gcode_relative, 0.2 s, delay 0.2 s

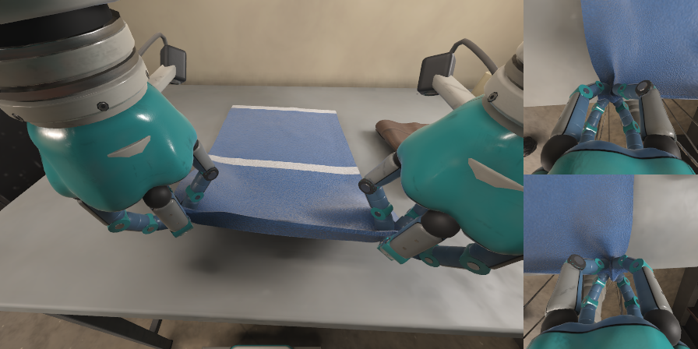R 252 -126 884, 14 -1 -99, -77 -63 -11, 9, tips 0 -12 119, 11 0 123, 0 11 123, -9 0 123. L 276 86 885, 14 -1 -99, 61 -79 9, 9, tips 0 13 119, 10 0 123, 0 -10 122, -8 0 123. Base. Head 0 43. Camera 159 0 1047, 73 0 -68, 0 -100 0

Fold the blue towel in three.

T1 G91 G1 X0.8 Y0.2 Z16.3 A0.1 B0.0 C0.5 S0.0
T2 G91 G1 X-1.2 Y0.3 Z15.2 A-0.2 B0.2 C0.3 S0.0
